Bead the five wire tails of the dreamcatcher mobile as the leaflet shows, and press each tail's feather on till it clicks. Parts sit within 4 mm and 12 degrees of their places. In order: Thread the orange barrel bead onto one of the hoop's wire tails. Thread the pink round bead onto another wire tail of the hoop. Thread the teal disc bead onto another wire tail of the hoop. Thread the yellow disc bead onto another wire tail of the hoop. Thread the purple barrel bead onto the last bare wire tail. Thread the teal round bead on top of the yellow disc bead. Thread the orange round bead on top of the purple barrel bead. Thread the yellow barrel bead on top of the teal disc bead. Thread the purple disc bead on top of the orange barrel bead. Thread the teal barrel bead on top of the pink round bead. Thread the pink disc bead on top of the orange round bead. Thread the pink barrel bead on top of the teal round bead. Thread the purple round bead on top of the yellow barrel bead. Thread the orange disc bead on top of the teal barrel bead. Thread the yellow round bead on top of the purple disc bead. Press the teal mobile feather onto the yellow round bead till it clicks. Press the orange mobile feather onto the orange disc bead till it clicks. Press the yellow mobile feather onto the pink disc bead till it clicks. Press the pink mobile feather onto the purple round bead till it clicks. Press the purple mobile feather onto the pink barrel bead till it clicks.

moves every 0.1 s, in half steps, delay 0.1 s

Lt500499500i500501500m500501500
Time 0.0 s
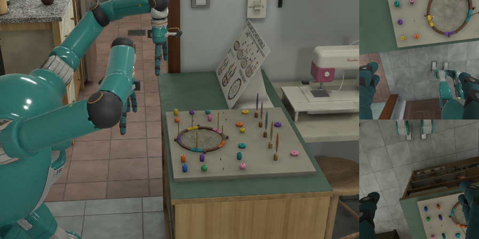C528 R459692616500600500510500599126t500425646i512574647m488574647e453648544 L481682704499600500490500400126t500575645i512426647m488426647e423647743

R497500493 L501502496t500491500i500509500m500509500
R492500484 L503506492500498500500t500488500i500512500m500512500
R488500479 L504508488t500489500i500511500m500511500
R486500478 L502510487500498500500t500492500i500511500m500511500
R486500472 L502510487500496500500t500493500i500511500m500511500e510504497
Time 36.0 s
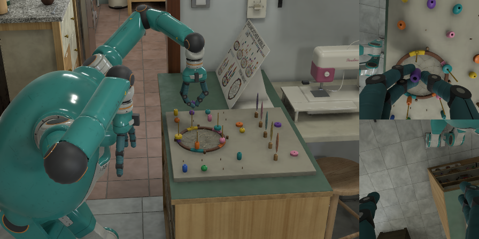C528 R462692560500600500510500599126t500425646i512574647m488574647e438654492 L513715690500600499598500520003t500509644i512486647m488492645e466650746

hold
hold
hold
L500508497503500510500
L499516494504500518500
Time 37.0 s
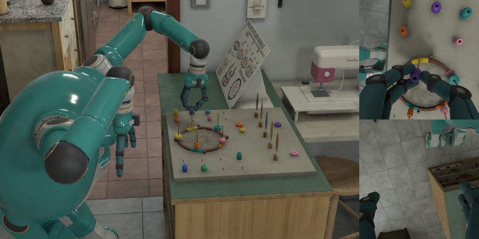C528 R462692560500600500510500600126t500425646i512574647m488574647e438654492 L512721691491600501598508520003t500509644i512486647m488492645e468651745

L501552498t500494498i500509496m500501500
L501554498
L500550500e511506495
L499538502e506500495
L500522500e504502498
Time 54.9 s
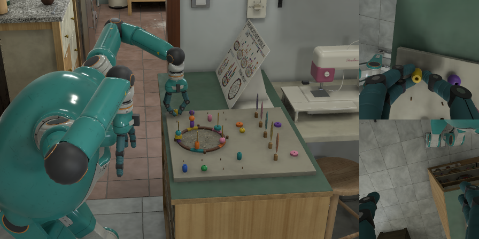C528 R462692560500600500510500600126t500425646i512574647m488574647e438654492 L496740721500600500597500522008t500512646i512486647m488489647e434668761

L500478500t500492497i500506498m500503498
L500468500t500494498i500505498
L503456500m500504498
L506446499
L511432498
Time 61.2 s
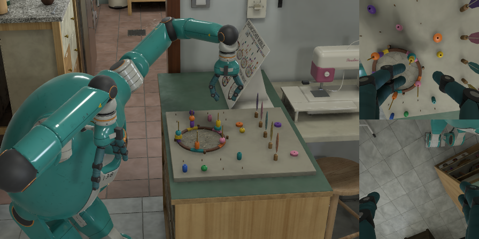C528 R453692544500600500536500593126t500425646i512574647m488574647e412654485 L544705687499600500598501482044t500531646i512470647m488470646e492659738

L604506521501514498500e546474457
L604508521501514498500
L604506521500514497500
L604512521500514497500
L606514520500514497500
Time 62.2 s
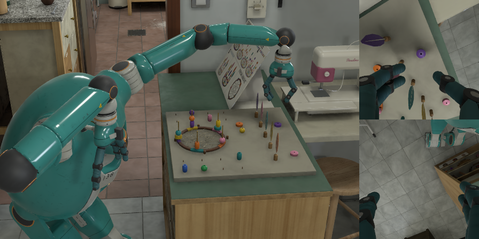C528 R453693544500600500536500593126t500425646i512574647m488574647e412654485 L593715697499600500590501457044t500531646i512470647m488470646e520658708

L500574500501510498500
L498552499501506498500
L500526500
hold
hold
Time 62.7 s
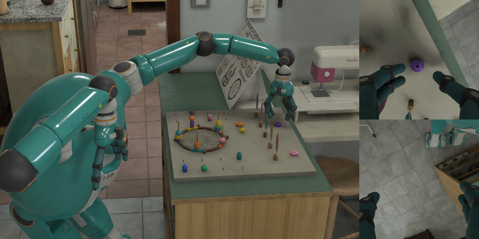C528 R453692544500600500536500593126t500425646i512574647m488574647e412654485 L595732698500600500587500450044t500531646i512470647m488470646e522664709

hold
L500520500t500494500i500505500m500505500
L500540503
L498542503i500505500
L499528502t500494500i500505500m500505500
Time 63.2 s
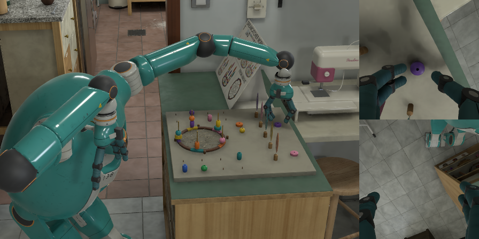C528 R453692544500600500536500593126t500425646i512574647m488574647e412654485 L595736698500600500587500450037t500527646i512473647m488473646e522666709

L500516500t500494500i500505500m500505500
L501510498t500494500i500505500
Lt500494500i500505500m500505500
Lt500494500m500504500
Lt500494500i500505500m500504500
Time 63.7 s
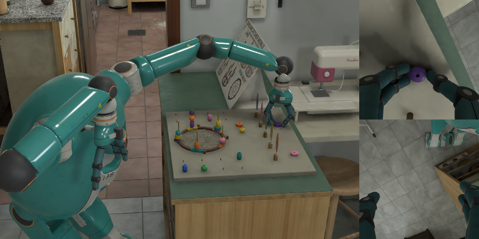C528 R453692544500600500536500593126t500425646i512574647m488574647e412654485 L595740698500600500587500450024t500520646i512477647m488479646e522667709

Lt500499500i500506500m500499500
L500498500t500500499
L500490500i500503500
L500478500t500493498i500502499m500504499
L500464500t500490497i500503498m500507498
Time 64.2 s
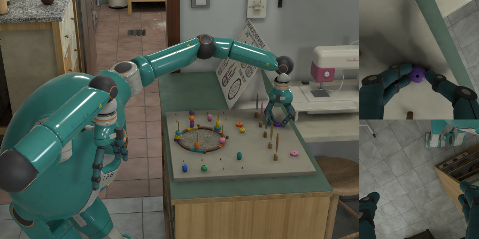C528 R453693544500600500536500593126t500425646i512574647m488574647e412654485 L595739698500600500587500450022t500519646i512481647m488479647e522667709

L498448499t500493498i500501499m500505499
L497434498i500503499m500506499
L484416488500502500500t500494498i500504499
L467408474t500493498m500507498
L447420457e466454527
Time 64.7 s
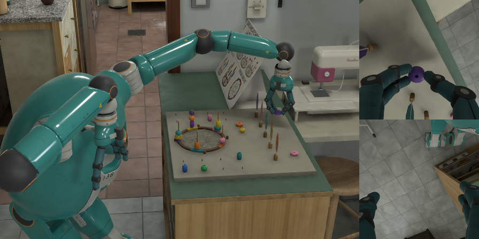C528 R453692544500600500536500593126t500425646i512574647m488574647e412654485 L593724697500600500587500450019t500516645i512481647m488479647e520661710

L428444443t500492497i500505498m500508497
L417472435i500506498m500509497
L413490432t500491496
L411500433t500491497
L405504434
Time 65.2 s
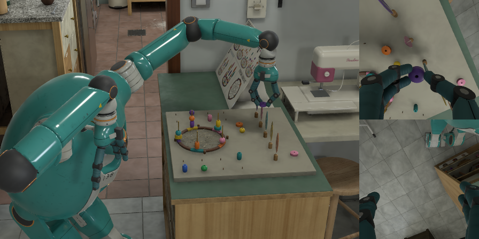C528 R453692544500600500536500593126t500425646i512574647m488574647e412654485 L575711682501600500586499450018t500516645i512481646m488479647e510653720

L403506437
L401506443
L398506446e483492513
L396506449
L394506455
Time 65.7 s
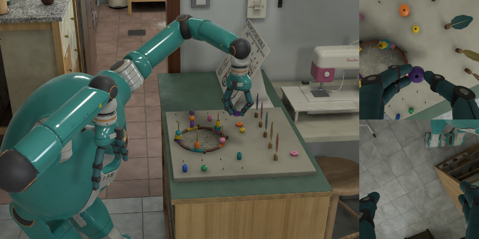C528 R453692544500600500536500593126t500425646i512574647m488574647e412654485 L549712665501600500586499450018t500516646i512481646m488479647e504653725

L393508460
L398510460
L404512462500500503500
L425516470
L450518481
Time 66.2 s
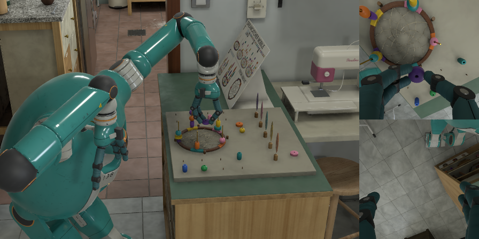C528 R453692544500600500536500593126t500425646i512574647m488574647e412654485 L521714654501600500586499450018t500516646i512481646m488479647e503651726

L474514491
hold
L500500500499502502500
hold
hold
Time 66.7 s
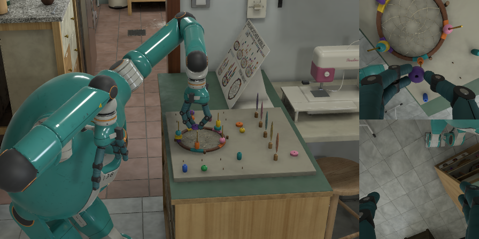C528 R453692544500600500536500593126t500425646i512574647m488574647e412654485 L515717651500600500586500449018t500516646i512481646m488479647e504650725

L506504499499500502500
L510508497498500503500
L510510497498500503500
L507512497498500503500
L503512500
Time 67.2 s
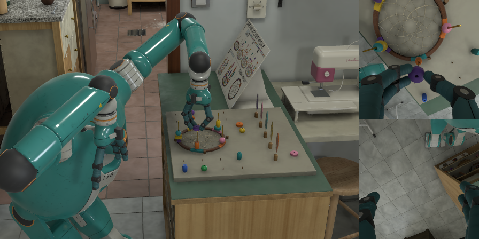C528 R453692544500600500536500593126t500425646i512574647m488574647e412654485 L516718651498600499586501449018t500516646i512481646m488479647e505651725

L500514500
L500520500e501498498
L500528500
L498536499
L500542500
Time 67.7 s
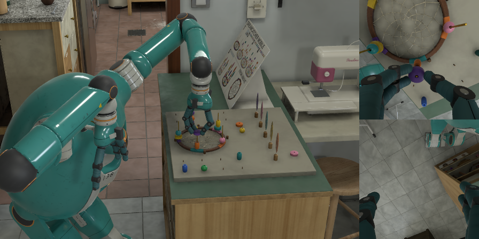C528 R453692544500600500536500593126t500425646i512574647m488574647e412654485 L516723651497600498586501449018t500516646i512481646m488479647e505652724

L500534500
L500524500
L500512500
hold
hold
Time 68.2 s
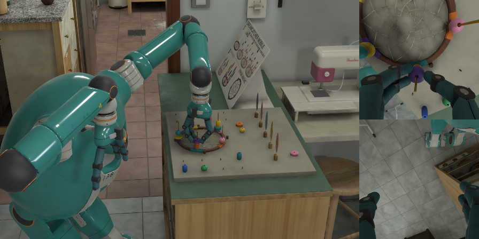C528 R453692544500600500536500593126t500425646i512574647m488574647e412654485 L516731651498600498586501449018t500516646i512481646m488479646e507653723

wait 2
L500500500t500496499i500502500m500505499
L500498500t500499500i500501500m500501500
L500488500t500501500i500499500m500498500
L500476500t500503500i500497500m500497500
L500460500t500504500i500496500m500496500
L502446501t500509500i500493500m500494500
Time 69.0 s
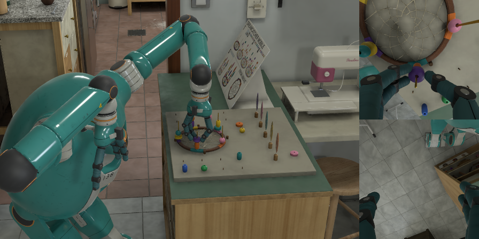C528 R453692544500600500536500593126t500425646i512574647m488574647e412654485 L516728651497600498586501449022t500518646i512480647m488477647e507653723

L508430499i500496500m500497500
L519420494501500498500t500505499i500498500m500500499e493476493
L545442483m500502500e508474476
L572474473e525480462
L584510469502502501500m500501500e536490454
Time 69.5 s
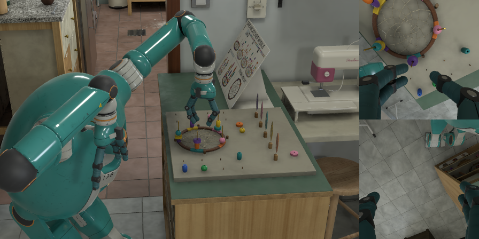C528 R453692544500600500536500593126t500425646i512574647m488574647e412654485 L521711649498600498586500449035t500526646i512475647m488474646e505648722

L581536470501502498500
L574556472
L569564473
L561566477500500497500
L553562482
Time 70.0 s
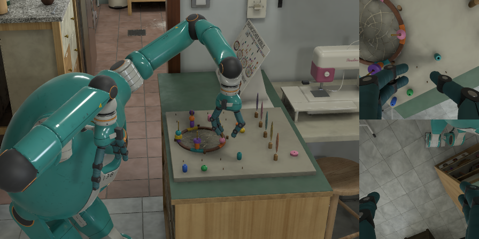C528 R453692544500600500536500593126t500425646i512574647m488574647e412654485 L542721642498600500586501448034t500526645i512475647m488475647e515649710

L542550486500500497500
L529536491
L514518495
hold
hold
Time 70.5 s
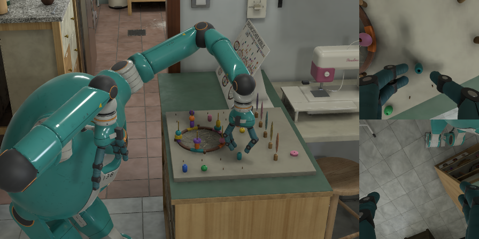C528 R453692544500600500536500593126t500425646i512574647m488574647e412654485 L552732638499600500586501448034t500526645i512475647m488475647e521653703

L500500500
L500502500t500496500i500504500m500504500e500496497
L501518498i500505500m500505500e502498494
L501534498t500496500i500505500m500505500
L503536500t500496500i500505500m500505500
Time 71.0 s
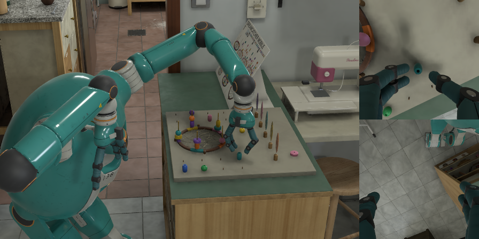C528 R453692544500600500536500593126t500425646i512574647m488574647e412654485 L552734638500600500586500448029t500524645i512477647m488478647e521653702

L500524500t500496500i500505500m500505500
L500512500t500496500i500505500m500505500
L500506500t500496500i500505500m500505500
Lt500496500i500505500m500505500
Lt500496500i500505500m500505500
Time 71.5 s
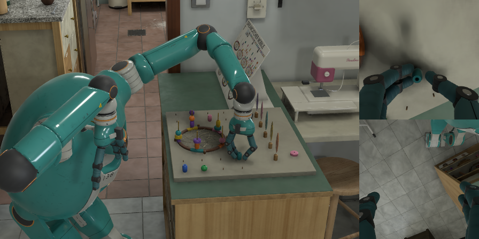C528 R453692544500600500536500593126t500425646i512574647m488574647e412654485 L552739638500600500586500448016t500518645i512484647m488485647e523655701

Lt500496500i500505500m500505500
L500498500t500496500i500505500m500505500
L500494500t500500501i500501500m500501500
L500486500t500497498i500503498m500502498
L500478500t500493497i500505497m500505497
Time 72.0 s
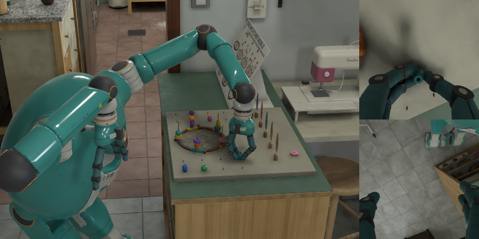C528 R453692544500600500536500593126t500425646i512574647m488574647e412654485 L552739638500600500586500448008t500514646i512489647m488489647e522655702

L499470502t500491496i500507497m500506497
L493460513
L483452530
L472444549
L463440562
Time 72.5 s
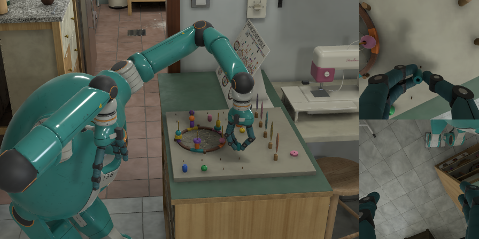C528 R453692544500600500536500593126t500425646i512574647m488574647e412654485 L551730641500600500586500448006t500513645i512490646m488490646e519652706

L460442569501502498500
L461452568
L467470555
L477488538
L489498519
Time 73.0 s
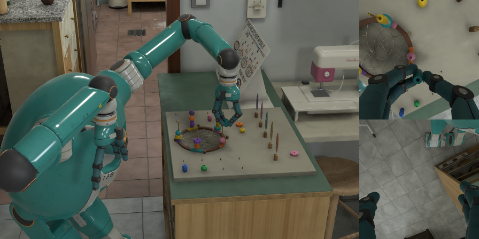C528 R453692544500600500536500593126t500425646i512574647m488574647e412654485 L540717658501600499585499448006t500513645i512490646m488490646e506653724

hold
L500500500502500501500
hold
L500502500
L499506502
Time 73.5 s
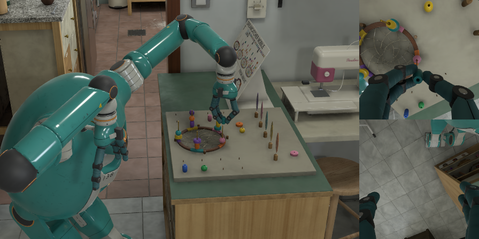C528 R453692544500600500536500593126t500425646i512574647m488574647e412654485 L539716660500600500585500448006t500513645i512490646m488490646e504653726

L496512505
L498514503
L499516502
L500522500
L500530500e501498498
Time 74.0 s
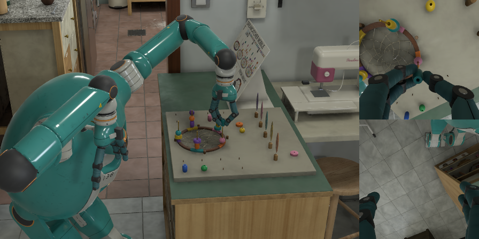C528 R453692544500600500536500593126t500425646i512574647m488574647e412654485 L539719661500600500585500447006t500513645i512490646m488490646e504654726

L500540500
L500546500
L498542499
L500528500
L500514500
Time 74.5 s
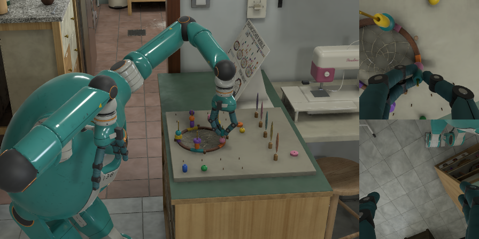C528 R453692544500600500536500593126t500425646i512574647m488574647e412654485 L538730661500600500585500448006t500513645i512490646m488490646e506655725

hold
hold
Lt500495498i500505498m500504499
L500494500t500498499i500502499m500501499
L500480500t500501500i500499500m500499500
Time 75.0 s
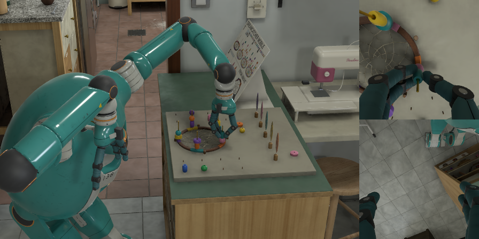C528 R453692544500600500536500593126t500425646i512574647m488574647e412654485 L538731661500600500585500447006t500513645i512490646m488490646e506655725

L500462500t500502500i500498500m500498500
L501446498t500503500i500497500m500497500
L504434498t500504500i500496500m500496500
L515420493t500512500i500487500m500487500
L529412484t500515500i500483500m500483500
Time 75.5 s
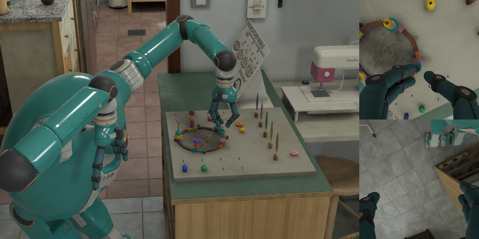C528 R453692544500600500536500593126t500425646i512574647m488574647e412654485 L539718660500600500585500448015t500517645i512485647m488486646e504654726

L554428470e526466454
L578456458e540468435
L593488454e547478425
L597514454
L601522462
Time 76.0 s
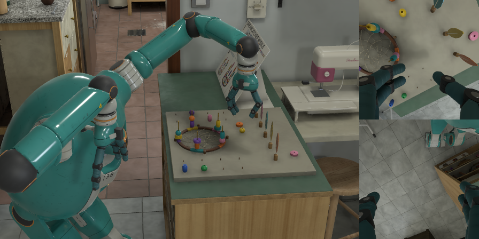C528 R453693544500600500536500593126t500425646i512574647m488574647e412654485 L558705651499600500585501448044t500531645i512470647m488470646e512647713

L604524469498502499500
L607524479
L608528487
L602538492
L594550496
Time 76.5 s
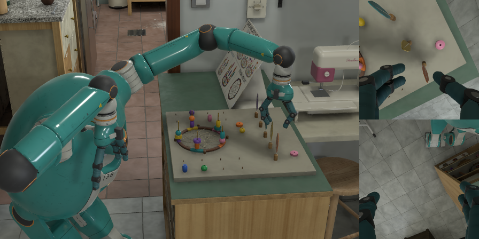C528 R453692544500600500536500593126t500425646i512574647m488574647e412654485 L586712645499600500585501447044t500531645i512469647m488470646e525652692

L574566500
L553582502
L530576502
L514558501
L504530501
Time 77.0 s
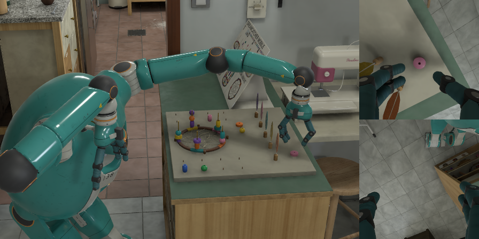C528 R453692544500600500536500593126t500425646i512574647m488574647e412654485 L600729645500600500585500447044t500531645i512469647m488470646e532667675

L502512501
hold
hold
L500520503t500497500i500503500m500503500
L500540503t500496500i500505500m500504500
L500540503t500496500
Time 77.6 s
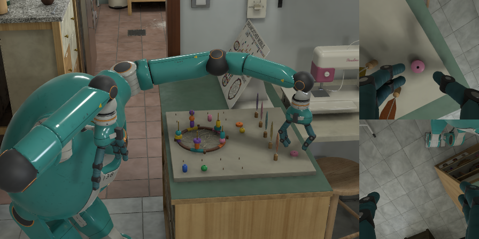C528 R453692544500600500536500593126t500425646i512574647m488574647e412654485 L601733645500600500585500447044t500531645i512470647m488470646e533669675

L501528498t500496500i500505500m500504500
L500516500t500496500i500505500m500504500
L500510500t500496500i500505500m500504500
Lt500496500i500505500m500504500
Lt500496500i500505500m500504500
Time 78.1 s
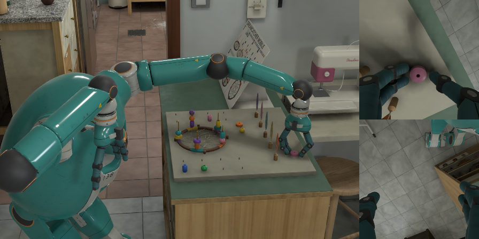C528 R453692544500600500536500593126t500425646i512574647m488574647e412654485 L601740645500600500585500447031t500524645i512476647m488476646e533673675

L503506500499500502500t500496500i500505500m500504500
L503504500t500496501i500505500m500504501
L501498498t500496501i500506500m500504501
L501490498t500496500m500504500e497486500
L503476500i500503500m500506500
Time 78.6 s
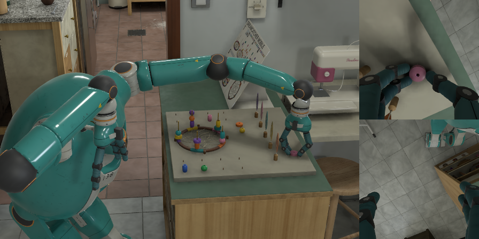C528 R453693544500600500536500593126t500425646i512574647m488574647e412654485 L601739645499600500585501447022t500519646i512478647m488482647e533673674

L500464500t500498499m500501499
L496454499t500495498i500504498m500503499
L492446501t500491497i500507498m500505498
L474432501t500490496i500508497m500507497
L454428502
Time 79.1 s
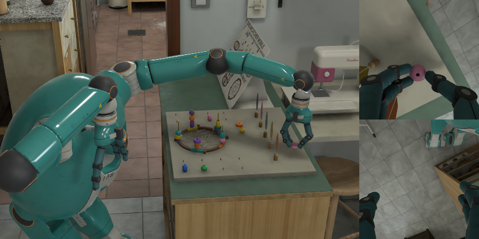C528 R453692544500600500536500593126t500425646i512574647m488574647e412654485 L600729645500600500585500447019t500518646i512480647m488484647e532667675

L432442502m500506498
L413464504t500491497i500508498
L405476512500500500500
L405484522e460468582
L407486534e458476578
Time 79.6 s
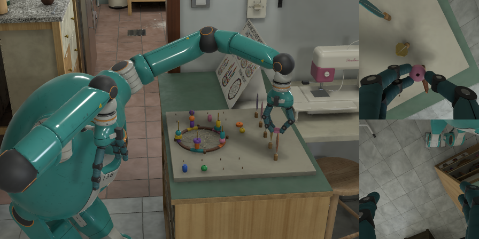C528 R453692544500600500536500593126t500425646i512574647m488574647e412654485 L581716646500600500585500447018t500517645i512480647m488484646e524653695

L411488541e456488577
L418490545e456494572
L427490543502500501500e459502564
L444492536e466504550
L461494526
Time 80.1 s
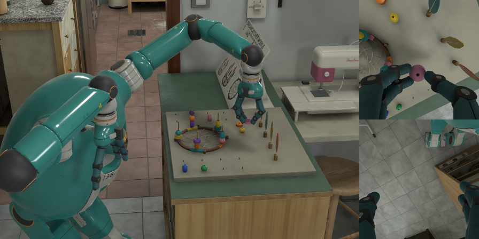C528 R453692544500600500536500593126t500425646i512574647m488574647e412654485 L558713656501600500585499447018t500517645i512480647m488484646e512650715

L481496513
hold
L500500500
hold
B499500501
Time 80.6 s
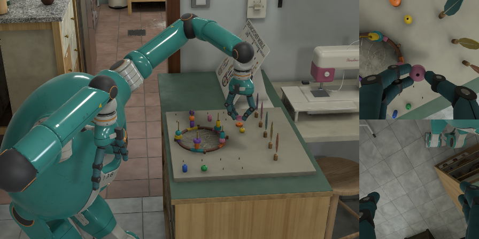C528 R453692544500600500536500593126t500425646i512574647m488574647e412654485 L553713660500600500585500447018t500517645i512480647m488484646e509650720

B494500511
B485500528
B476500545
B471500553
B472499551
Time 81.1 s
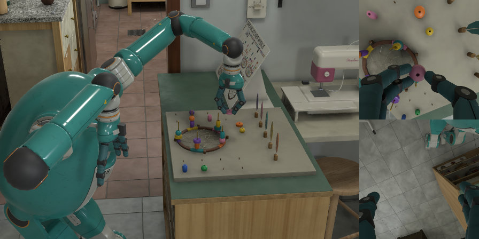C528 R453693551500600500527500596126t500425646i512574647m488574647e417654487 L542713675500600500589500455018t500517645i512480647m488484646e496650728

B479499538
B489500520
hold
hold
hold
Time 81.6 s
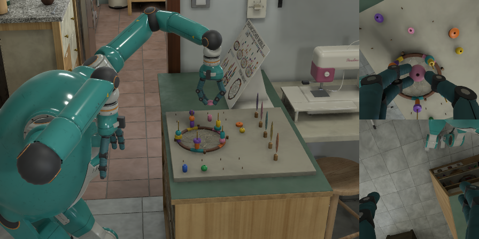C528 R453692558500600500518500598126t500425646i512574647m488574647e424654492 L529713690500600500593500464018t500517645i512480647m488484646e474651741

hold
hold
hold
hold
L482504501
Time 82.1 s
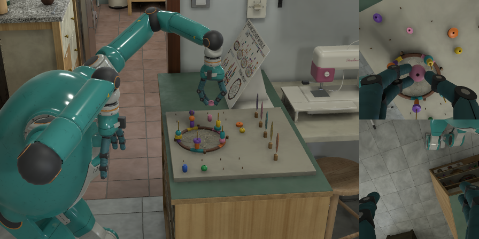C528 R453692557500600500518500598126t500425646i512574647m488574647e424654492 L529713690500600500593500464018t500517645i512480647m488484646e475650740

L459510505
L443514508
L434516509
L443514508
L458510507
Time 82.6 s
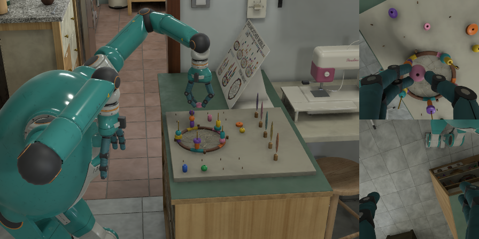C528 R453692557500600500518500598126t500425646i512574647m488574647e424654492 L516716691500600500593500464018t500517645i512480647m488484646e468653746

L476506502
hold
L500500500
hold
L500500500
